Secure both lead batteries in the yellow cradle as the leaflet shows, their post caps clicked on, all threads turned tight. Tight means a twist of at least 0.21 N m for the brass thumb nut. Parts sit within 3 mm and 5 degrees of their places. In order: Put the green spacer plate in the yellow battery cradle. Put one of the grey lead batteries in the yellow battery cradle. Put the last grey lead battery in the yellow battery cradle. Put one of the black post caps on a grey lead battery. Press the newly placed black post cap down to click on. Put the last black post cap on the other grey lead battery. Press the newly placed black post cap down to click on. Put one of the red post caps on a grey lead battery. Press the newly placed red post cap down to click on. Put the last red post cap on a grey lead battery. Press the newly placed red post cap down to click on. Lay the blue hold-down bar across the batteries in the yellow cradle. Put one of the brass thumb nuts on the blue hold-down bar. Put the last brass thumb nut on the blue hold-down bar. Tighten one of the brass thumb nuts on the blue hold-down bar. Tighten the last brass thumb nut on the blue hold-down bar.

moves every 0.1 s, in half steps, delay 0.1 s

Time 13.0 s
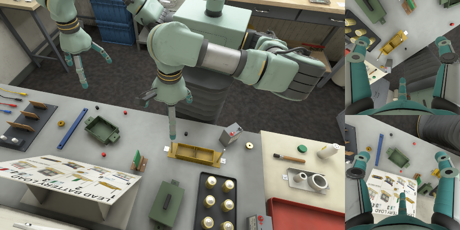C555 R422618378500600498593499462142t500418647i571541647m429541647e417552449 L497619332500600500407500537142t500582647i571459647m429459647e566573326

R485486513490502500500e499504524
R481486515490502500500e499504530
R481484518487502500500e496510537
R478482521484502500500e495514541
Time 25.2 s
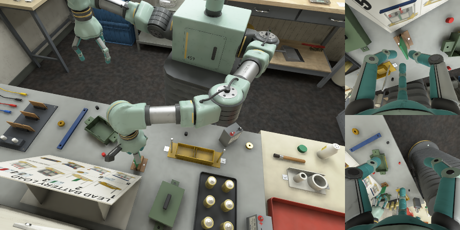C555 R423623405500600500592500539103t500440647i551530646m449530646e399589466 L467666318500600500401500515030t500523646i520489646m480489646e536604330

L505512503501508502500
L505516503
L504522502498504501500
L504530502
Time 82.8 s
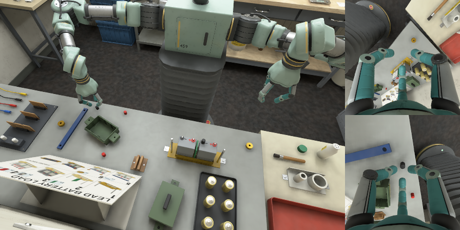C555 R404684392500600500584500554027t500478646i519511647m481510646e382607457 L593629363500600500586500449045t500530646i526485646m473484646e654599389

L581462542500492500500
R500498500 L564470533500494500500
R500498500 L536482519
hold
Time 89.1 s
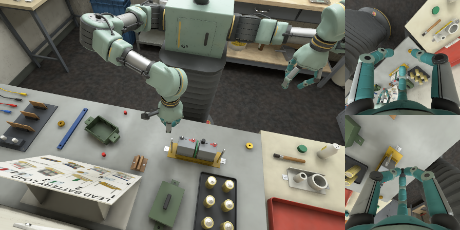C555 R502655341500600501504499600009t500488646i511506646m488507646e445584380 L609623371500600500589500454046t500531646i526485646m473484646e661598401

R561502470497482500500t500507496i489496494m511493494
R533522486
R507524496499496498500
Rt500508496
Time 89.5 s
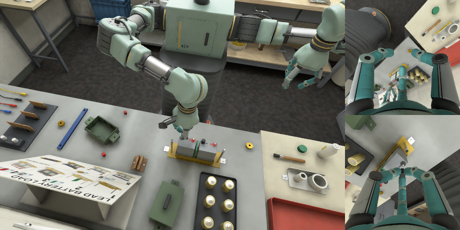C555 R511657336499600500495500600010t500488646i510506646m488506646e454585377 L609623371499600500589500454046t500531646i526485646m473484646e661598401

hold
hold
hold
hold
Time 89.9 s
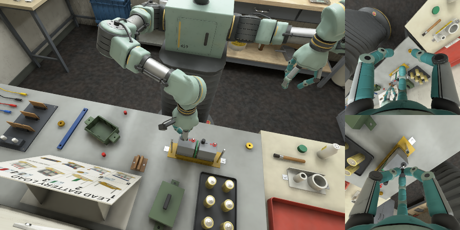C555 R511658336500600500495500600010t500488646i510506646m487506646e454587377 L608623371500600500589500454046t500531646i526485646m473484646e661598401

hold
Ri490495494m512494493
hold
hold
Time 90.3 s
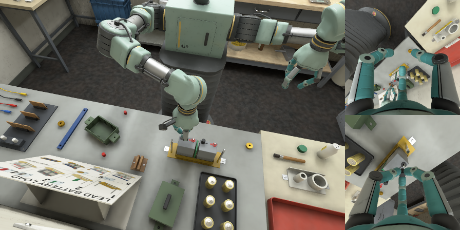C555 R511658336500600500495500600010t500488646i510506646m488507646e454587377 L609623371500600500589500454046t500531646i526485646m473484646e661598401

hold
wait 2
R495498504
hold
hold
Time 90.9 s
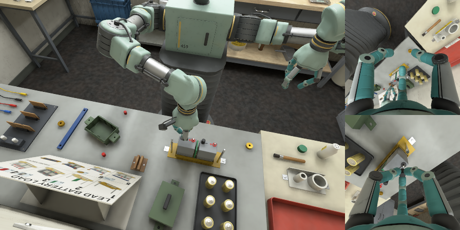C555 R511658336500600500495500600010t500488646i511506646m488507646e454587377 L609623371500600500589500454046t500531646i526485646m473484646e661598401

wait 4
R498504504
R497512505
R497520505
R497522505
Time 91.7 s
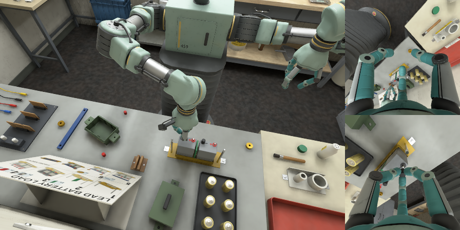C555 R510659337500600500495500600010t500488646i511506646m488507646e453588377 L609623371500600500589500454046t500531646i526485646m473484646e661598401

R498520504
R498516504
R500512503i490495495
R500510503501500502500
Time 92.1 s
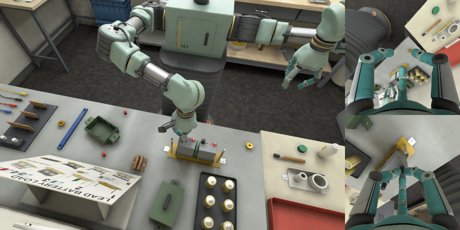C555 R510663337500600500495500600010t500488646i511506646m488507646e453590376 L609623371500600500589500454046t500531646i526485646m473484646e661598401

R500508503
R497506503
hold
hold
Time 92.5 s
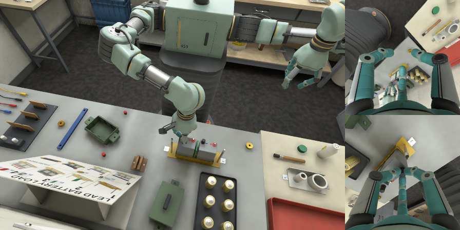C555 R510665337499600501495499600010t500488646i511506646m488507646e453591376 L609623371500600500589500454046t500531646i526485646m473484646e661598401

hold
Rt500506497i492496496m509496495
Rt500502499i497499499m503498499
Rt500499500i501500500m499500500
Rt500498500i502501500m498501500
Rt500497500i503502500m497502500
Rt500496500i504502500m497502500
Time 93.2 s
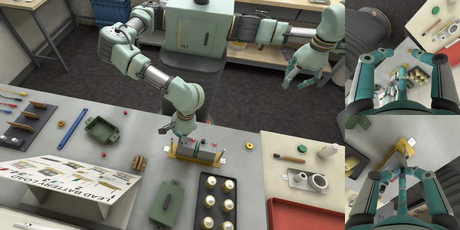C555 R510665337499600501495499600015t500485646i513507646m486508646e453591376 L609623371500600500589500454046t500531646i526485646m473484646e661598401

R500498503t500494500i505503500m496503500
Rm497502500
hold
hold
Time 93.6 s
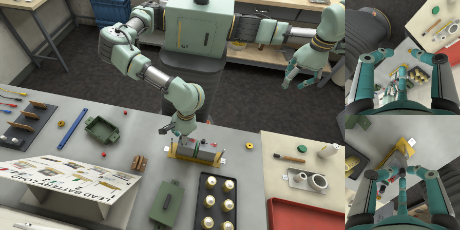C555 R510665337499600501495499600025t500479646i518510646m482511646e453591376 L609623371500600500589500454046t500531646i526485646m473484646e661598401

R498496504
R500488503
R500480503
R500476503
R498478504
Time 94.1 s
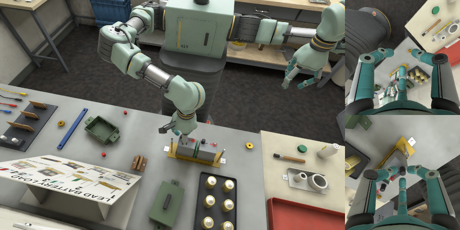C555 R510664337499600501495499600025t500479646i518510646m482511646e454590376 L609623371500600500589500454046t500531646i526485646m473484646e661598401

R498484504
hold
hold
R498498501t500503500i497499500m503498500
Ri496498500m504498500
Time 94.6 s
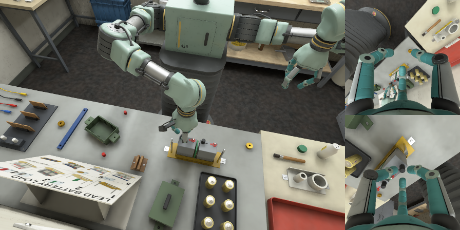C555 R510661337499600501495499600025t500479646i518510646m482511646e454588376 L609623371500600500589500454046t500531646i526485646m473484646e661598401

Rt500504500m504498500
Rt500504500i496498500m504498500
Ri496498500m504498500
Rt500504500i496498500m504497500
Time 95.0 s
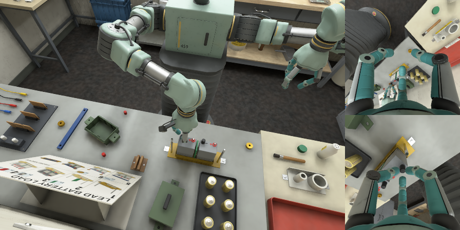C555 R510661337499600501495499600015t500484646i513508646m486508646e454589376 L609623371500600500589500454046t500531646i526485646m473484646e661598401

Rt500504501i496498500m504497500
Ri496498500m504497500
Rt500504500i496497500m504498500
Rt500505500i496497500m505498500
